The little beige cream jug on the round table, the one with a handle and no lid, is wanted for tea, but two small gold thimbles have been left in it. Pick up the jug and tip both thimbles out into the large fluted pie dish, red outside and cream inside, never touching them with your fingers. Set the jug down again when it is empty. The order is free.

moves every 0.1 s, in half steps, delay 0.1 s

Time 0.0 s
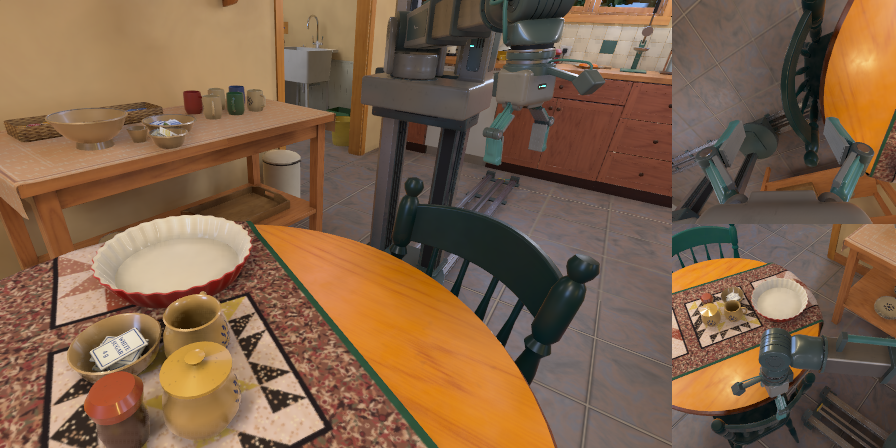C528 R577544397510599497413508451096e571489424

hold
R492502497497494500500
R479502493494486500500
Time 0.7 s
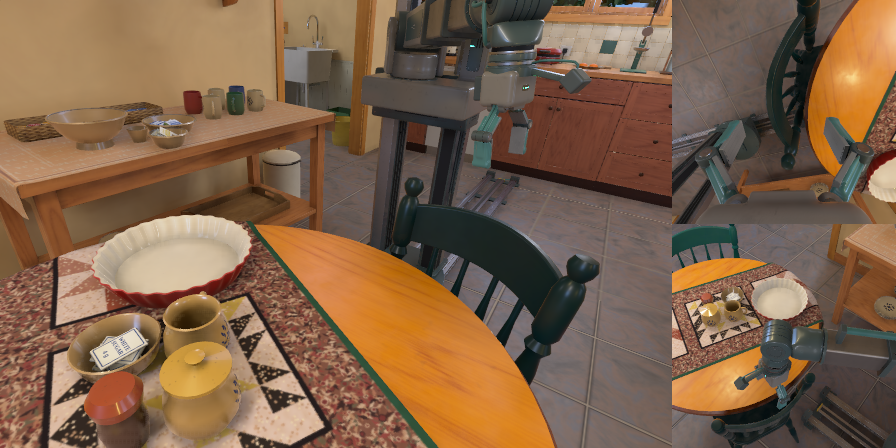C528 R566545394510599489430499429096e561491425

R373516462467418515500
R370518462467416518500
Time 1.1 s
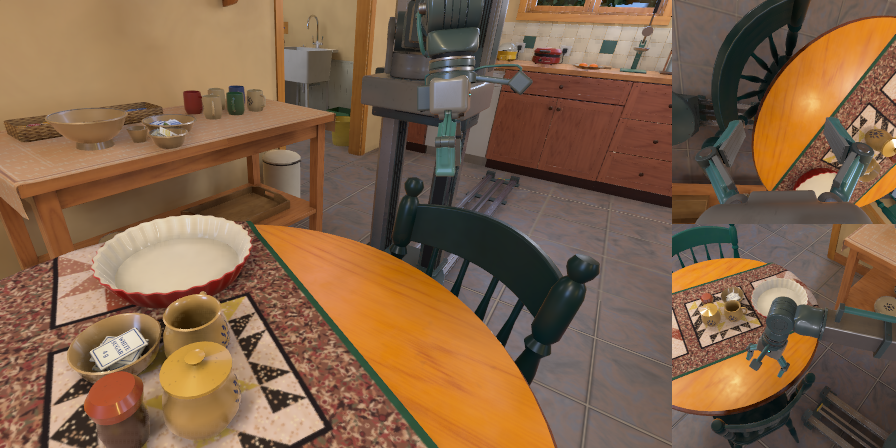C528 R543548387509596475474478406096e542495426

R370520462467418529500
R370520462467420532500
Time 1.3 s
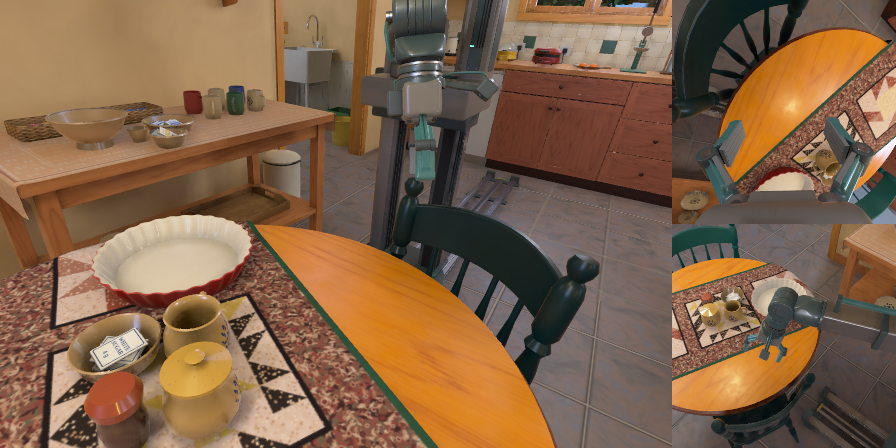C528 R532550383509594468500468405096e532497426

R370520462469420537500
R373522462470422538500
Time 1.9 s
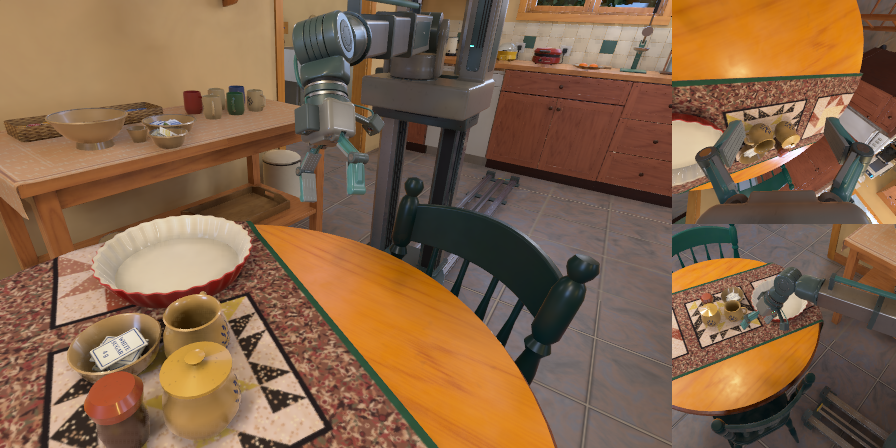C528 R495557372507584447576461448096e504507426

R372528464470430552500
R374532464471432556500
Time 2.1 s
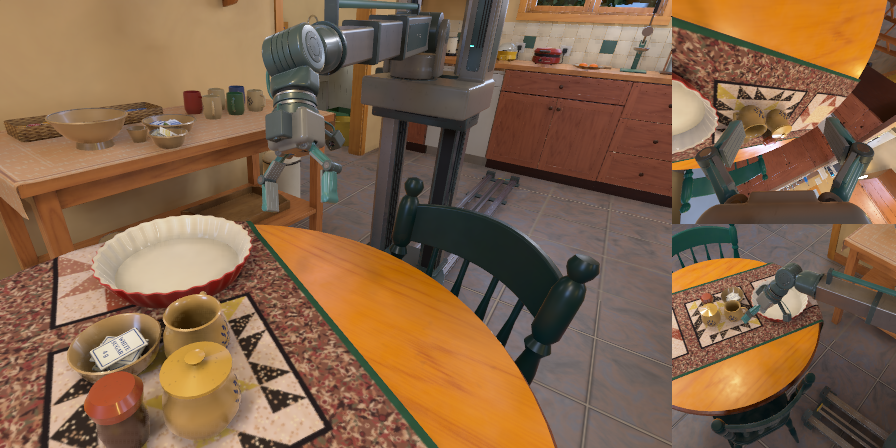C528 R484559369506580440590470469096e494511425

R383530467473438555500
R397530470477446551500
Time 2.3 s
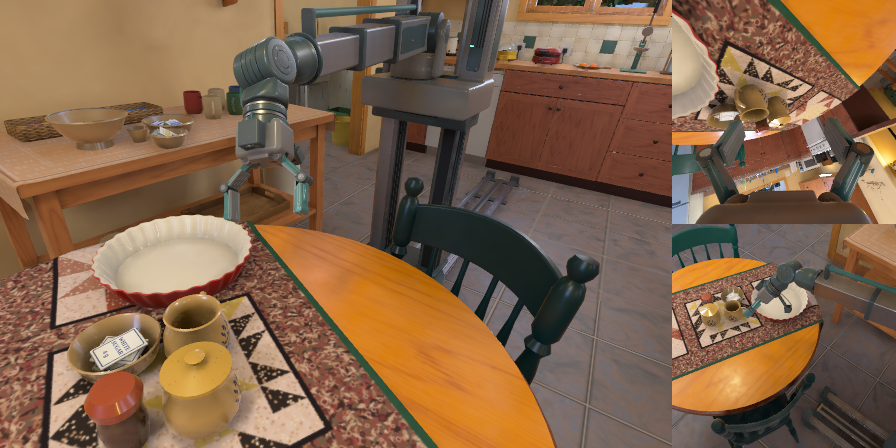C528 R473562366505576435598483488096e485516425

R421524477483458539500
R445516484487472530500
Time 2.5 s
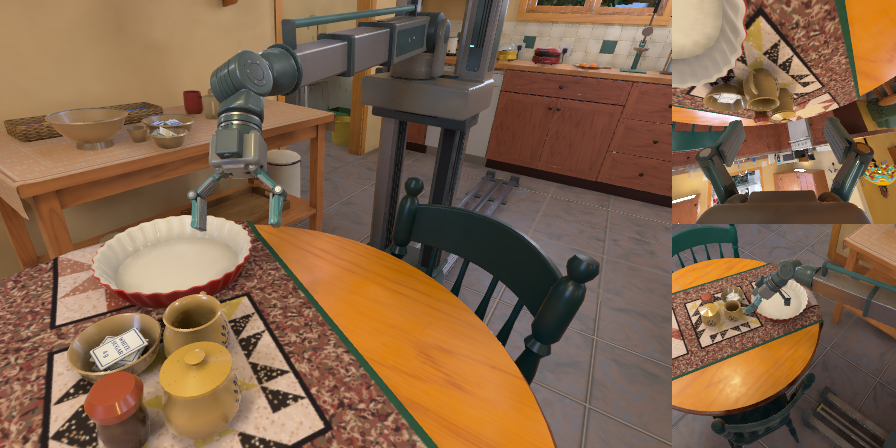C528 R468564364505573432600493499096e478519424

R470510493491484517500
R486506497
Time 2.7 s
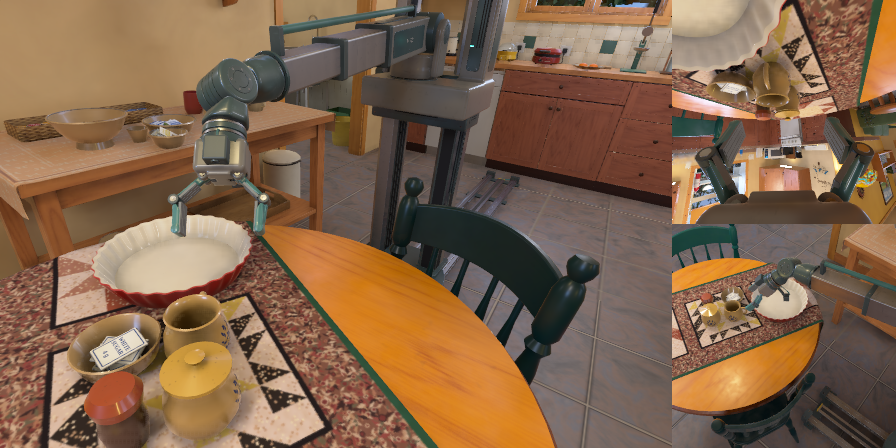C528 R464565363504572430600499505096e475521424

hold
R500500500
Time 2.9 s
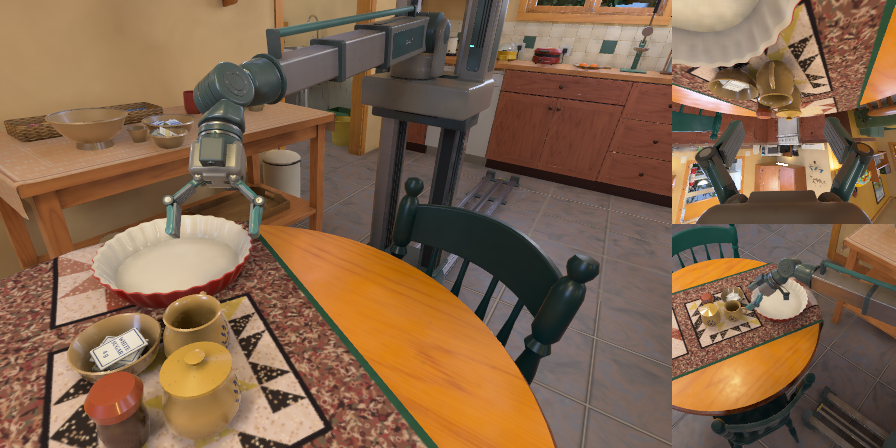C528 R464565363504571430600500506096e474522424

hold
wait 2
R493502507500500500460
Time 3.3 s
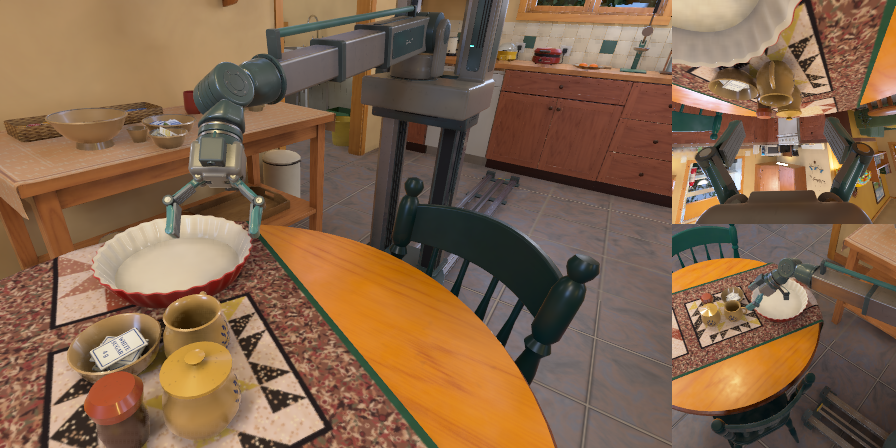C528 R464565363504571430600500506096e475522424

R486510511500500500460
R479530510500498500460
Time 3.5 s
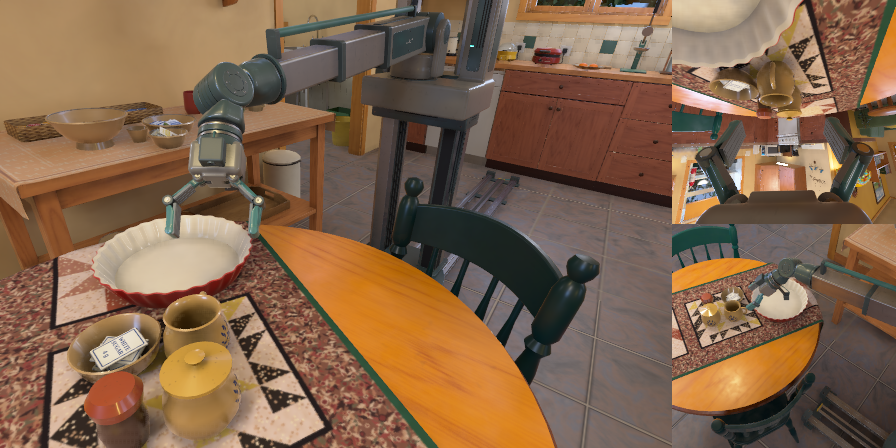C528 R462566365504571430600500506084e474522425

R479550501500498500460
R483564489501498501460
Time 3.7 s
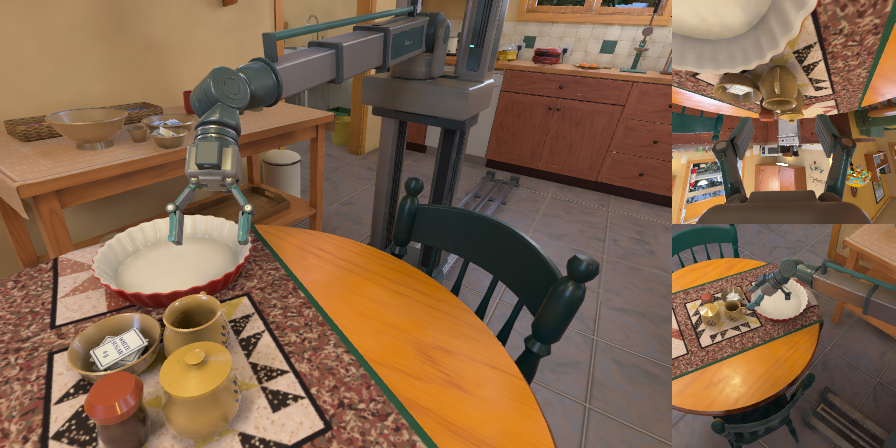C528 R461569365505571430600500507064e472526425

R489568480
R495562475
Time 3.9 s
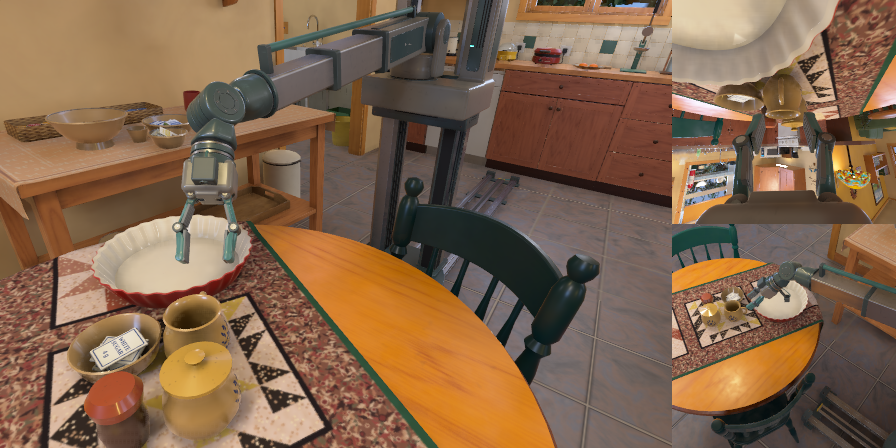C528 R460575363505571430600500507038e470531424

R500552475
R502540479
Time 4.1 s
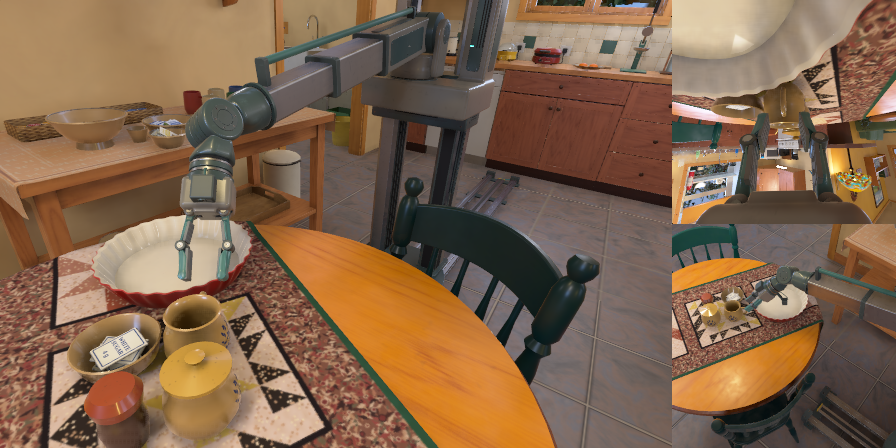C528 R460580361505571430600501507038e470535421

R502530482
R501522487
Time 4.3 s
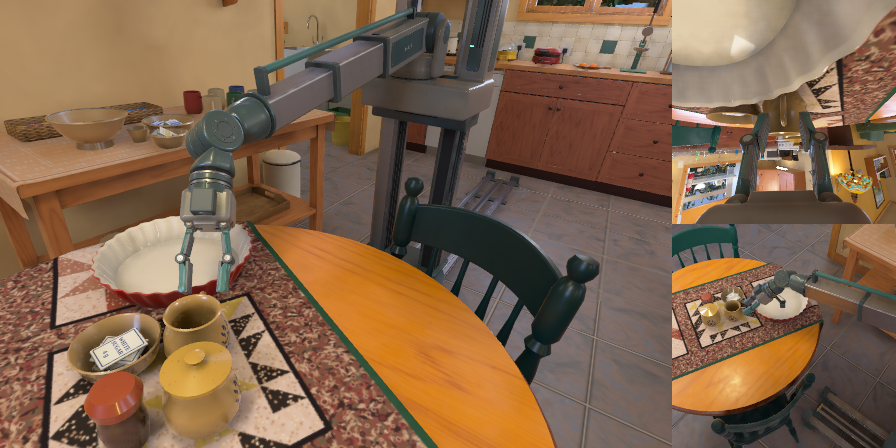C528 R460583359505571430600501507038e470538420

R501516490
hold
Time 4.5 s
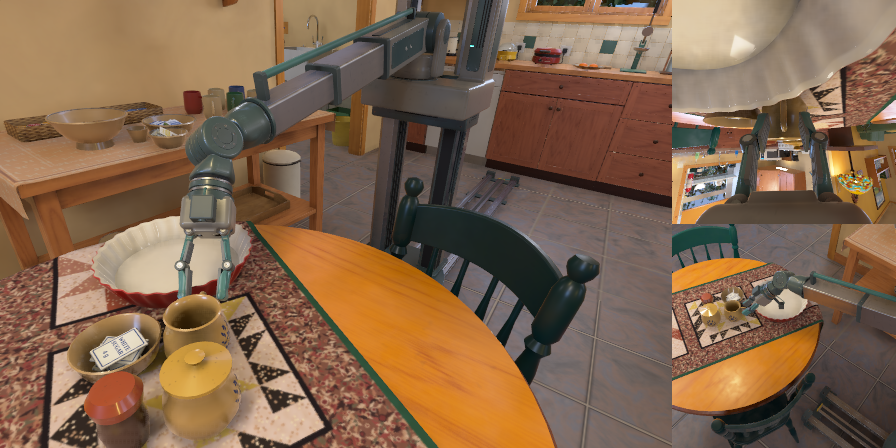C528 R460585358505571430600501507038e470539419

hold
R500500500500498500462
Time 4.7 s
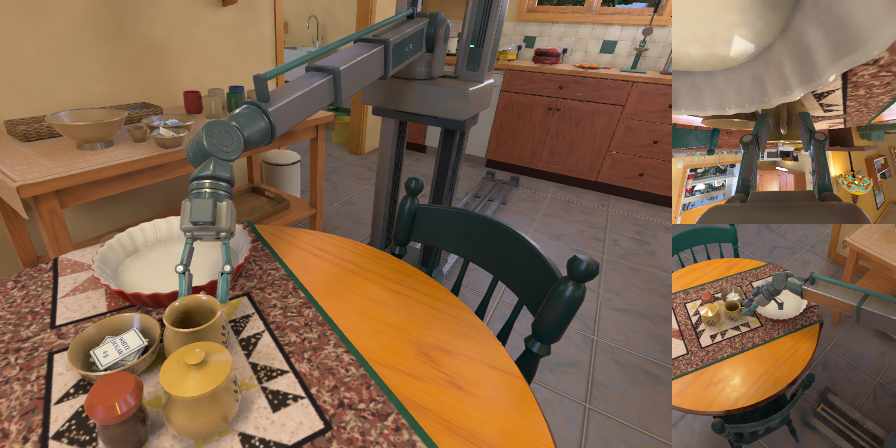C528 R460585358505571430600501507038e470540418

hold
hold
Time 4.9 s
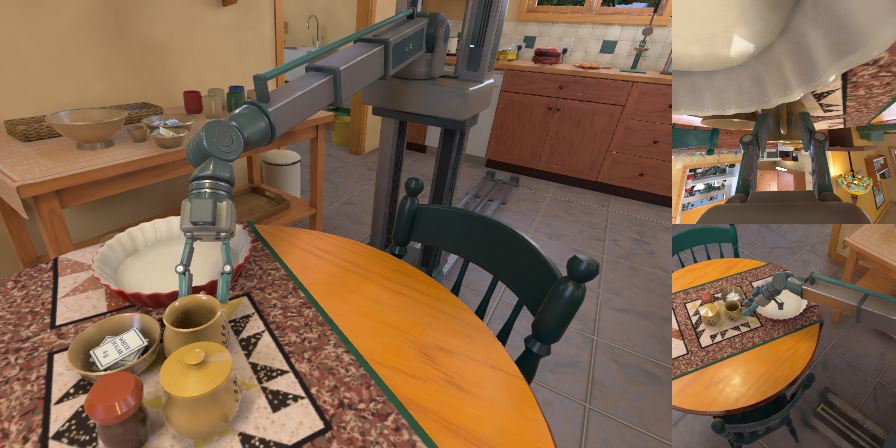C528 R460585358505571430600501508030e470540418

hold
hold
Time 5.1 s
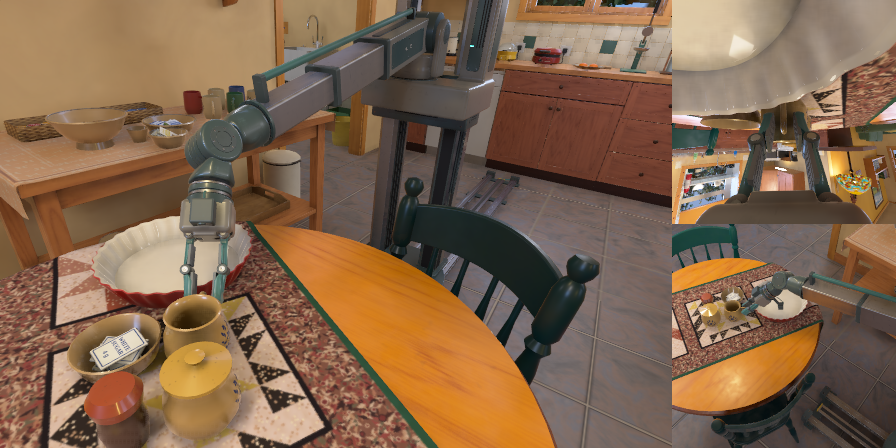C528 R460585358505571430600501508007e470540418

hold
hold
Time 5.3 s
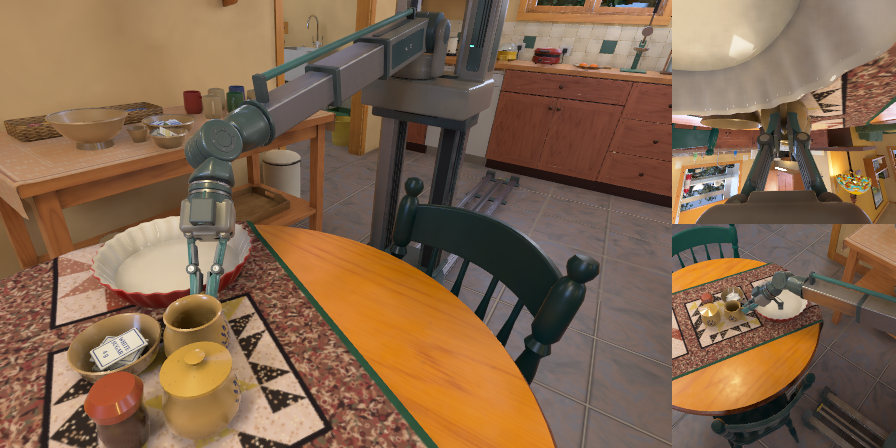C528 R460585358505571430600500508007e470540418

hold
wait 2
R500488500
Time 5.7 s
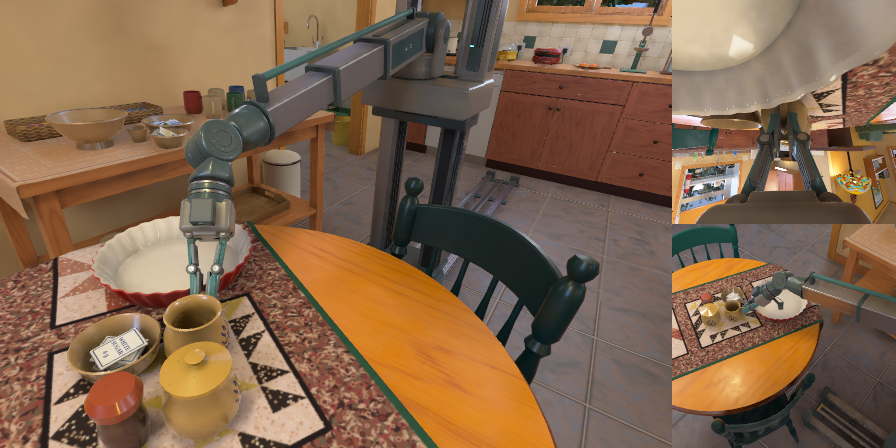C528 R460585358505571430600500508007e470540418

R500472503
R497438506
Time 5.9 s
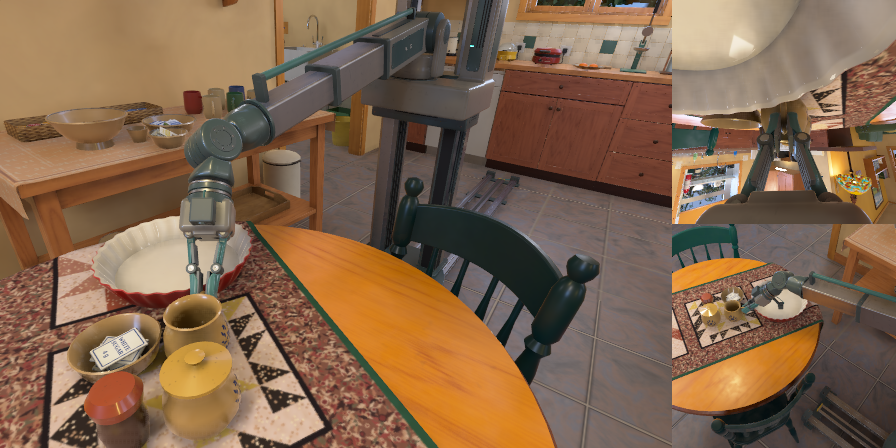C528 R460584358505572431600501508007e470538418

R494414511499494499500
R484404521499482499500
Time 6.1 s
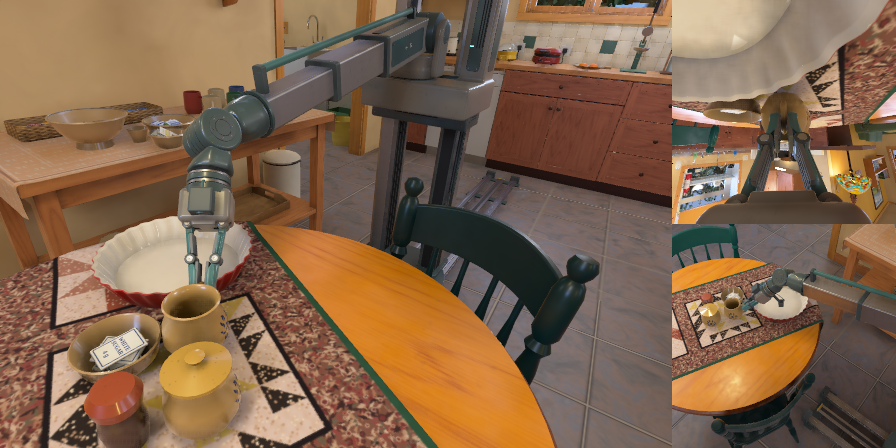C528 R459577359506572431600500509007e469532419

R473414532499468499500
R460436542497458500500
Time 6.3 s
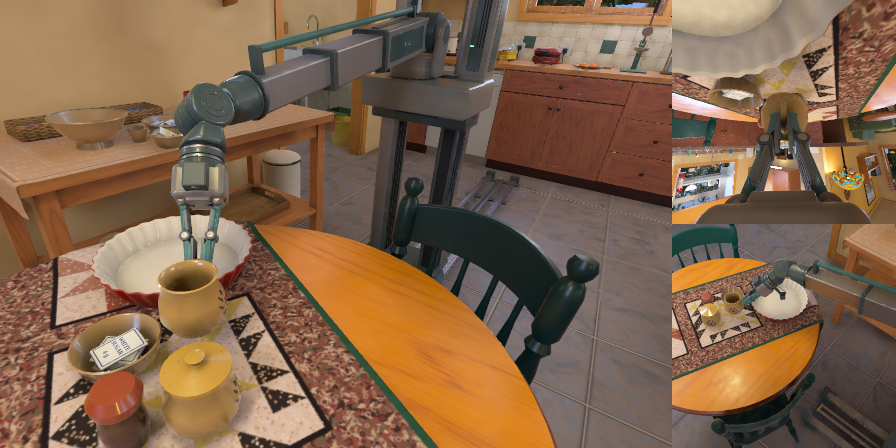C528 R457567362514572432598500520007e465525421

R456456552499454499500
R452474565499452499500
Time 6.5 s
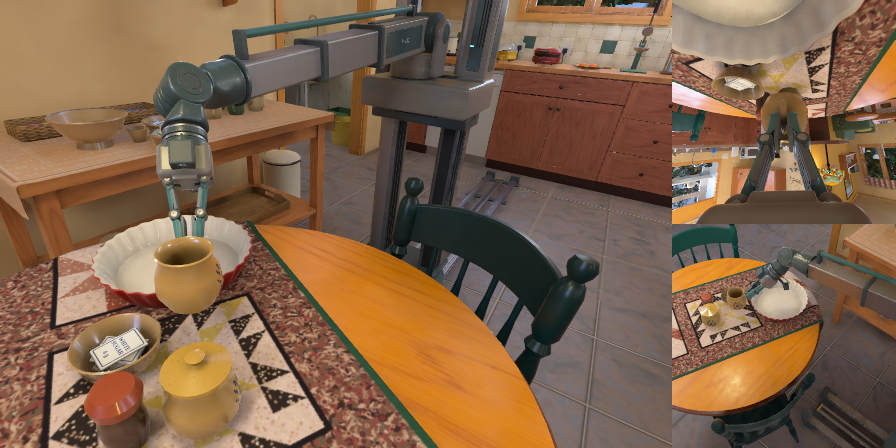C528 R454564365521572434595500531007e456521423

R449484576500454500500
R446492590499460501500
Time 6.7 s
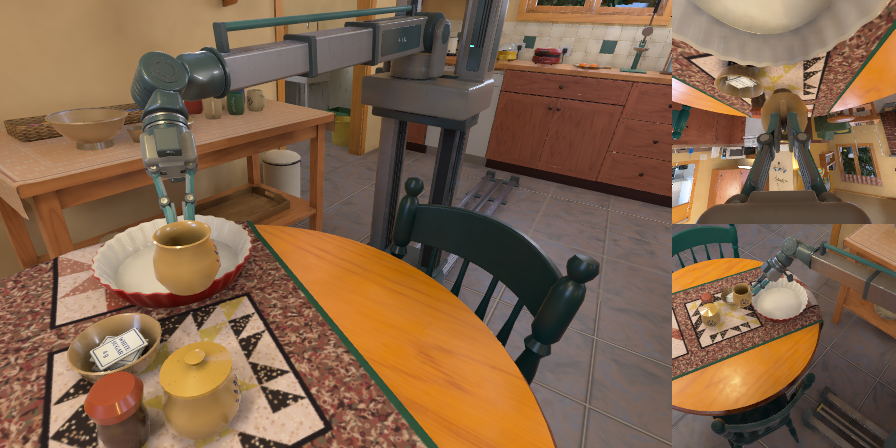C528 R448563374533572439588500547007e447520427

R448496599499468501500
R460498587499478499500
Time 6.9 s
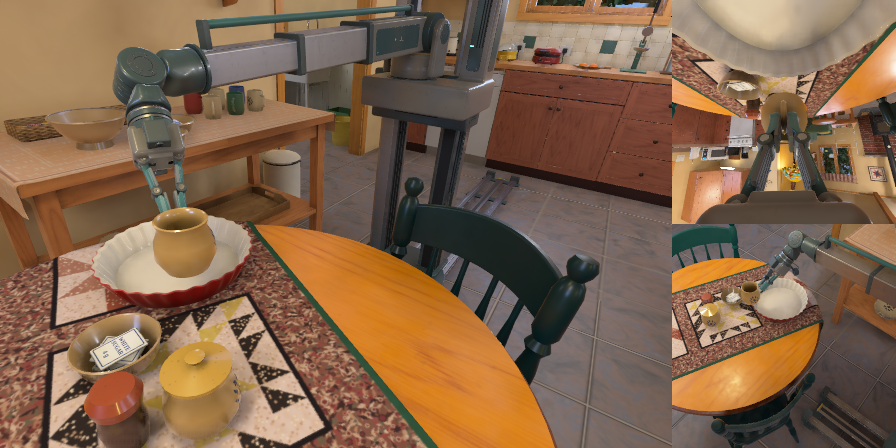C528 R443562382538572442583500555007e440519432

R471500568
R484500538
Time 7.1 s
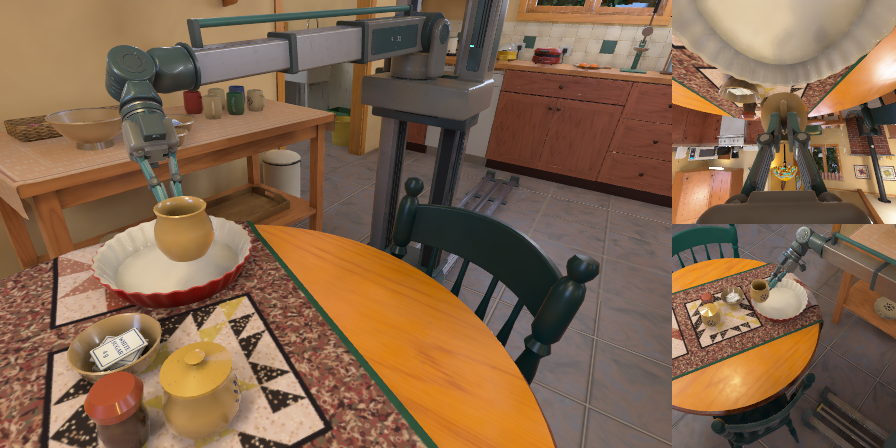C528 R441563388541571443581500558007e436520437

R494500517500498500500
hold
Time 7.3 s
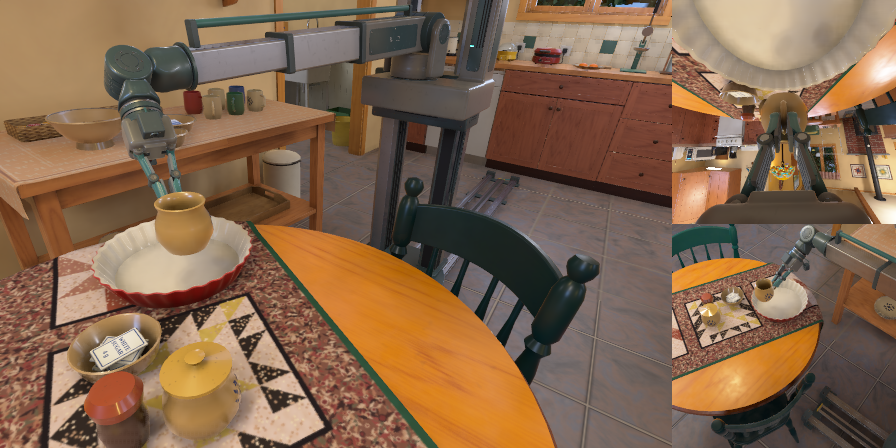C528 R441563389541571443581500558007e435520439

hold
hold
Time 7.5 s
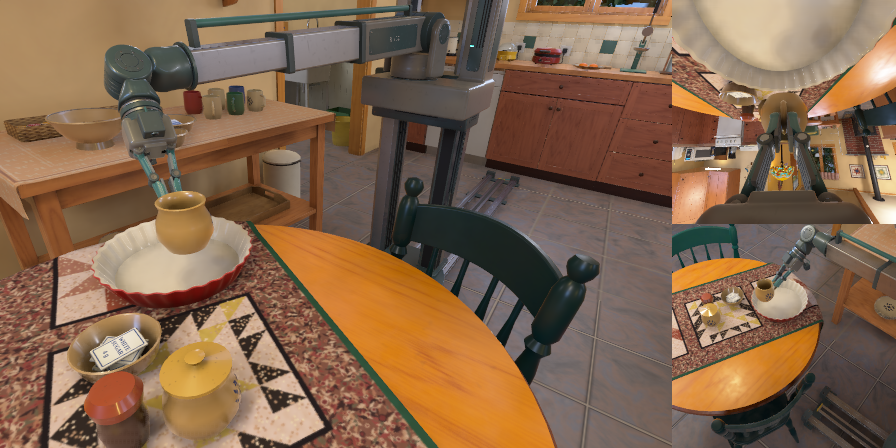C528 R441563389541572443581500559007e435520439

R500498500506500503500
R499500501511498509500
R499500501521498516500
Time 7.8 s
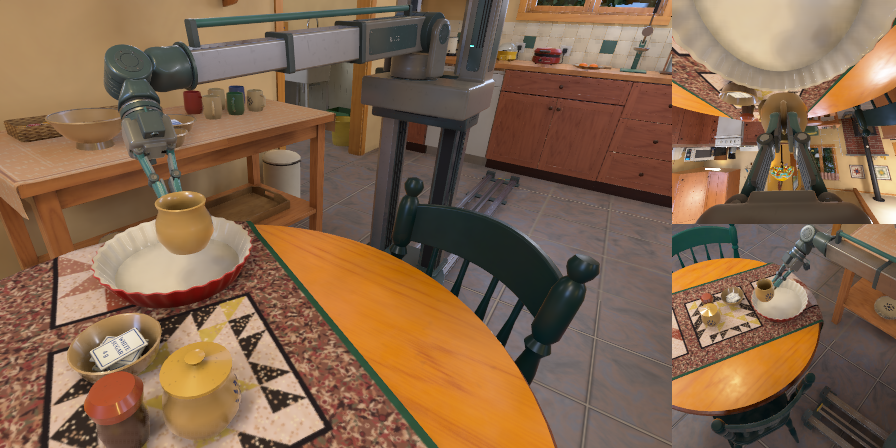C528 R441563389540573445581500559007e435518438

R497500503530496521500
R497500503534496526500
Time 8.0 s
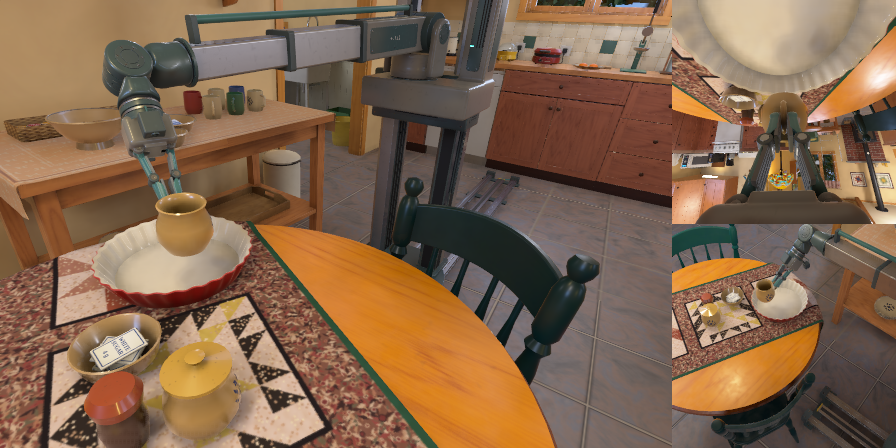C528 R440563389537579450581500559007e437515435

R500500503537494529500
R499500504537494529500
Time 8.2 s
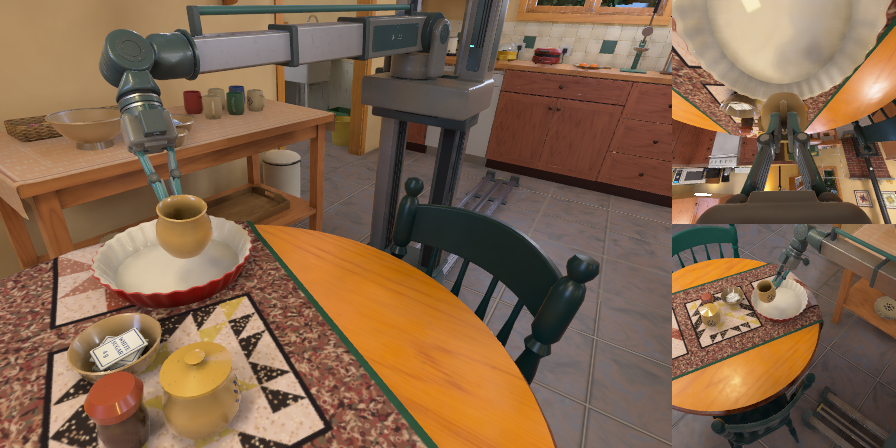C528 R440563389531586460580500561007e440512430

R499498504537494529500
R497500503537494529500
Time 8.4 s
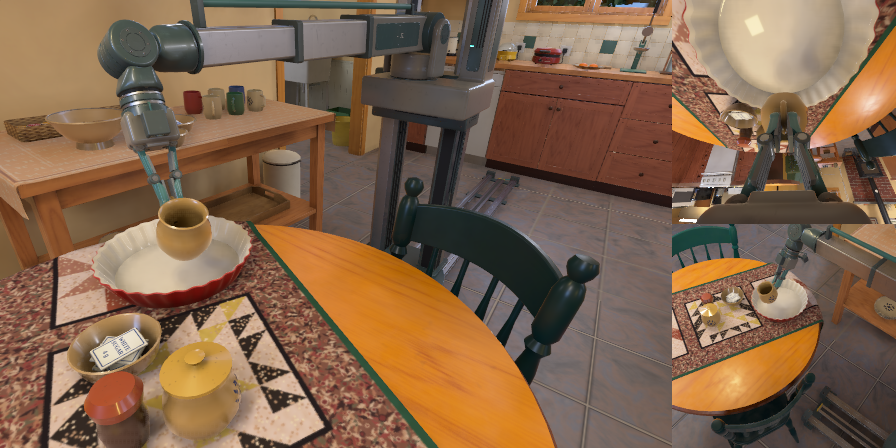C528 R440563390523593471578500562007e444509424

R497500503537494529500
R497500503535494530500
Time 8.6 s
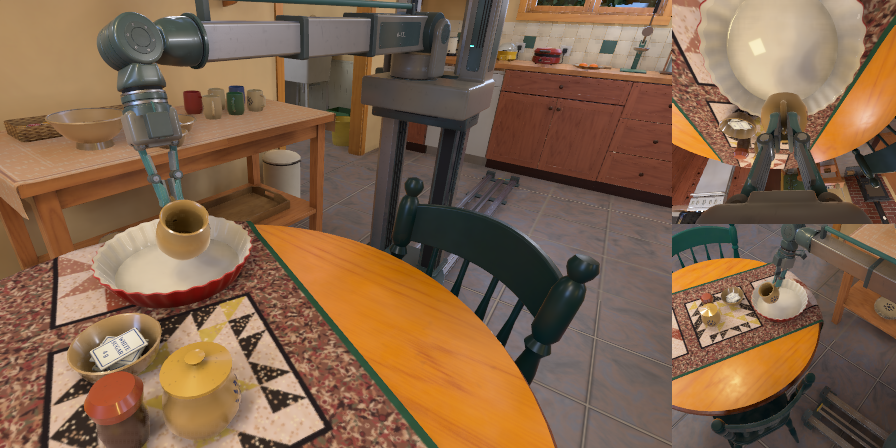C528 R440563390513598485577500564007e448507419

R497498503535494530500
R497498503535494530500
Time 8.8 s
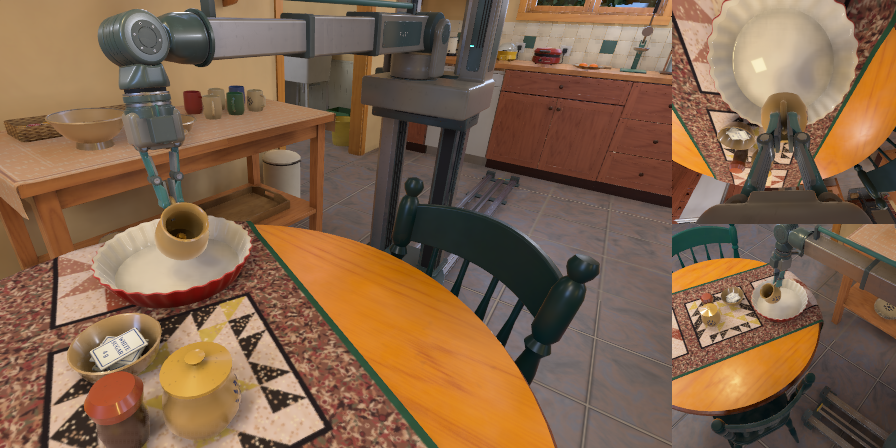C528 R440563390506600493576500565007e452506413

R497498503535494530500
R497498503534496531500
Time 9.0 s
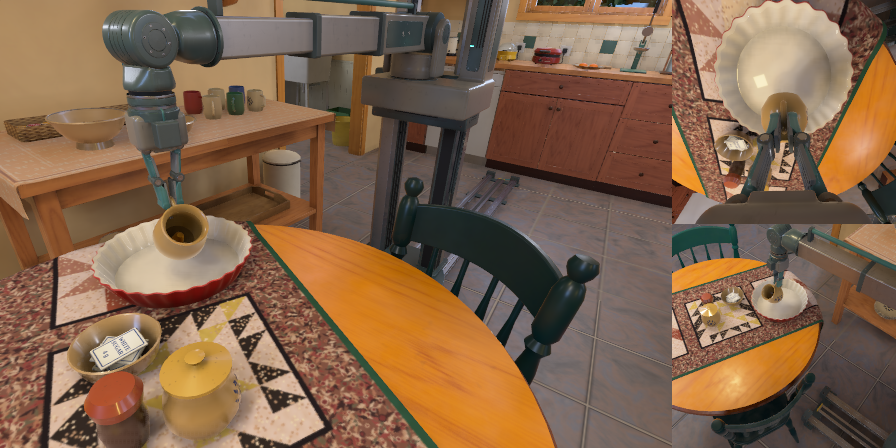C528 R439563391494600506574500567007e456506408

R497498503534494531500
R497496503534494531500
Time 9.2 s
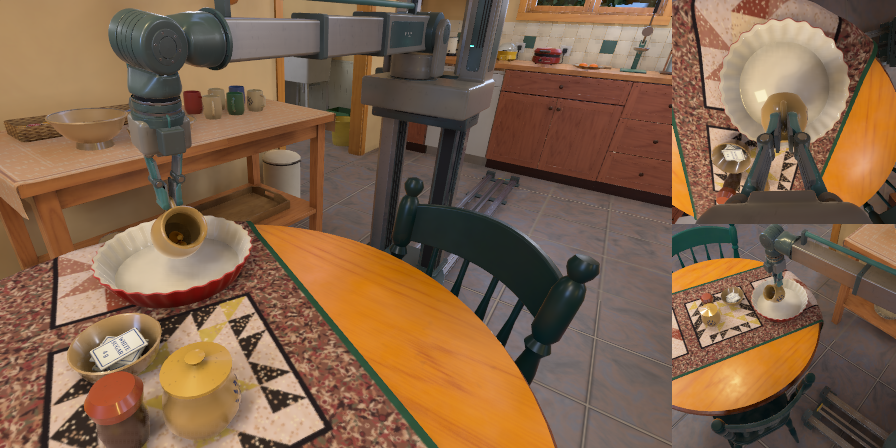C528 R439563391485597516573500568007e461507403

R499496501534494531500
R500498503534494531500
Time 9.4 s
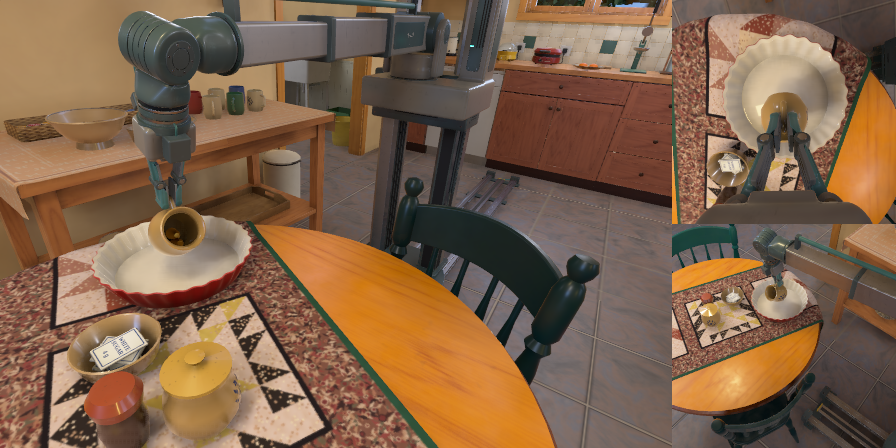C528 R439563391477595524572500569007e465509398

R500498503532494533500
R499500501534494534500
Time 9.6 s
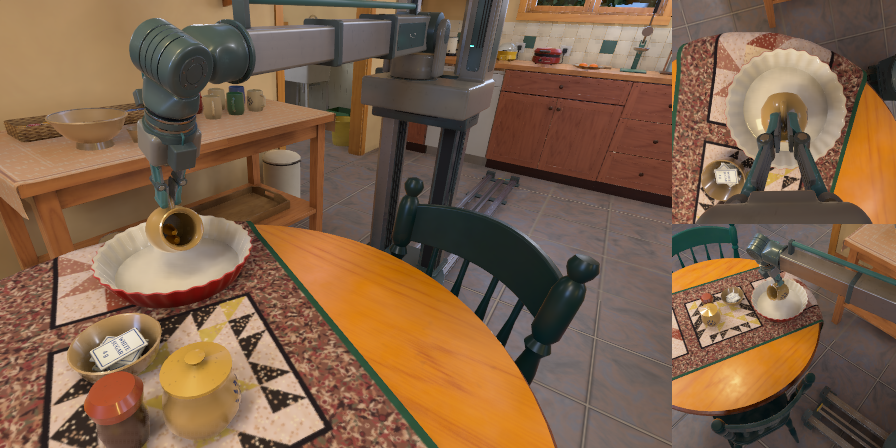C528 R439563391468589532571500570007e470512394

R501500499534494534500
R504504496534496534500
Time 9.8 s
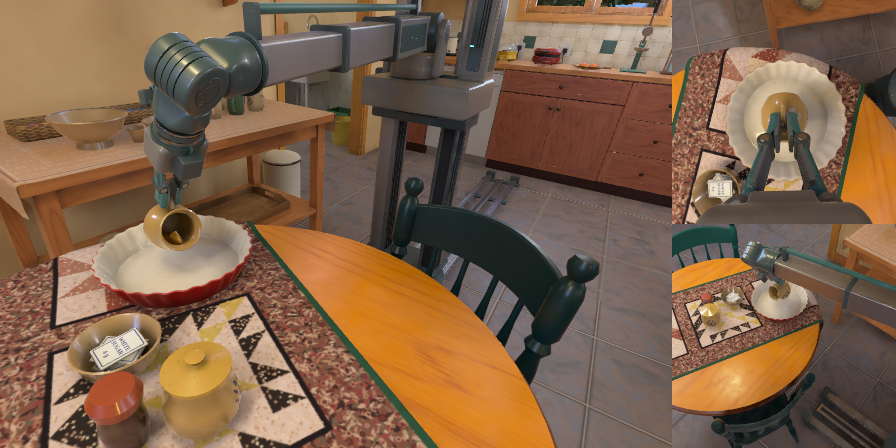C528 R438563391458581540570500572007e475516390

R507506496532496533500
R509508494531494534500
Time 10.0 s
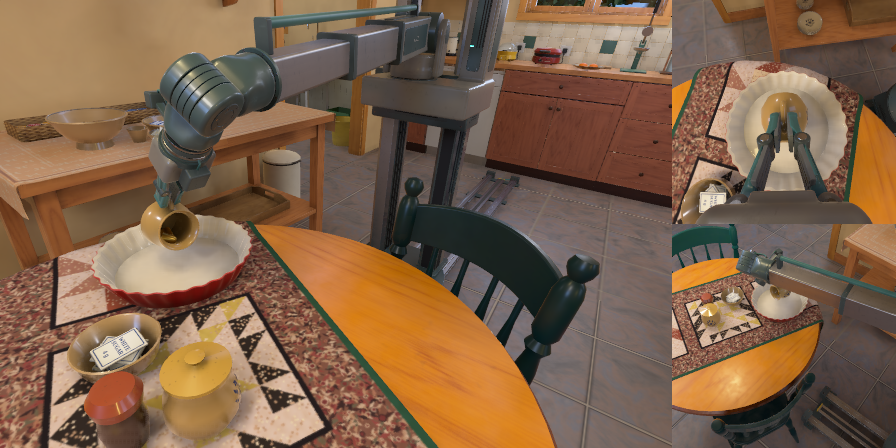C528 R439564391448570549569500573007e479522386

R510508493531494534500
R511512492532494536500
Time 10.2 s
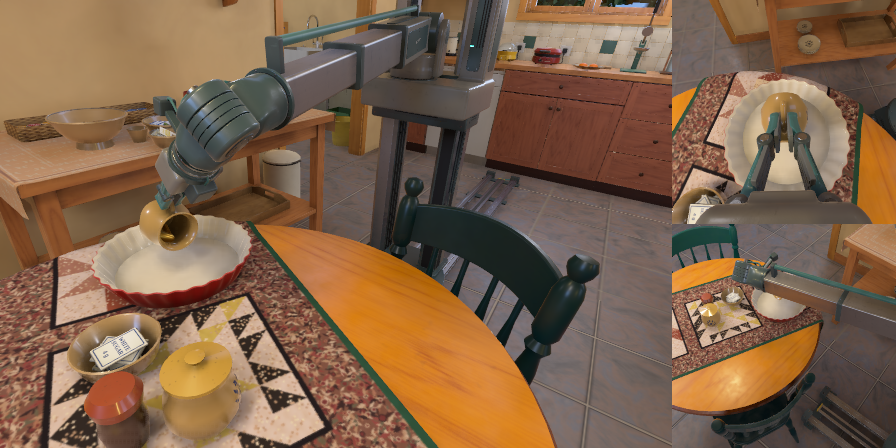C528 R440565391440559554567500574007e484528383

R510512490532494536500
R511514489531494534500
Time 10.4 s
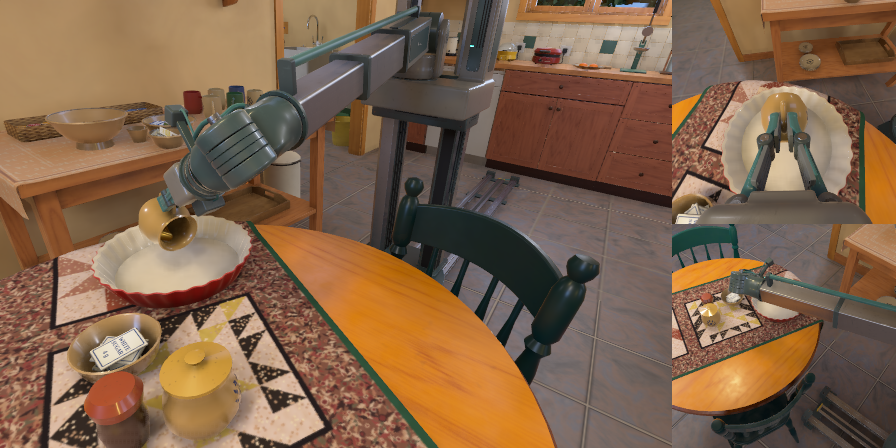C528 R441566390433546558566500575007e488535380

R513512490529494536500
R513514490529494536500
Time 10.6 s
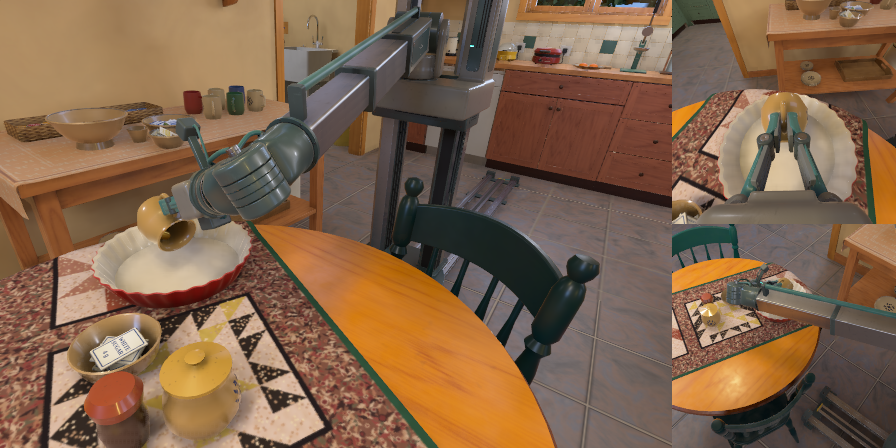C528 R441567389429537560565500576007e492543377

R514512489529494536500
R513510490527496533500
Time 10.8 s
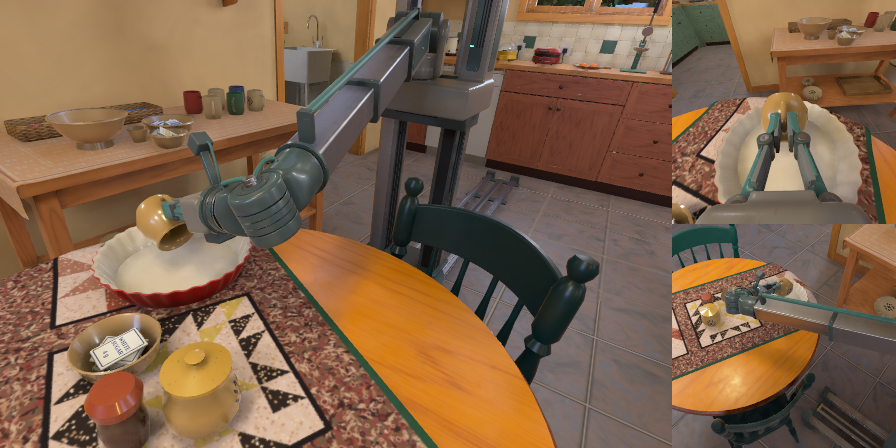C528 R443568388424520561563500578007e495551376

R510508493522496528500
R507506496518498521500
